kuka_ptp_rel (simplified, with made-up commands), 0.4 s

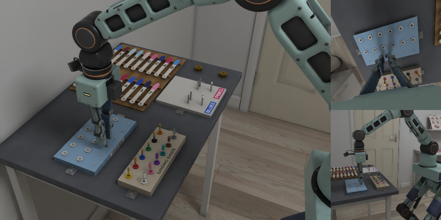R joints 3 38 -3 84 2 58 3, 592 -45 55, 0 0 -100, -16 -99 0, 14. Torso joints 236. Base. Camera 272 603 686, 19 -77 -61, -96 -26 2

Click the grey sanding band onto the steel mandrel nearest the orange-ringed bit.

PTP_REL {A1 0.01, A2 0.92, A3 0.04, A4 0.55, A5 0.05, A6 -1.47, A7 -0.02}
